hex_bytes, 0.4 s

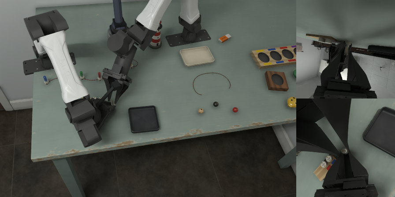R -69 859 548, 35 80 49, 78 4 -62, 16. L -65 836 559, -31 52 -80, 93 0 -36, 23. Camera 874, 6 83 56, 100 -7 0

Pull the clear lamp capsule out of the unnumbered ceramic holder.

800800800800800800CF47FB8048047F97FA801C05
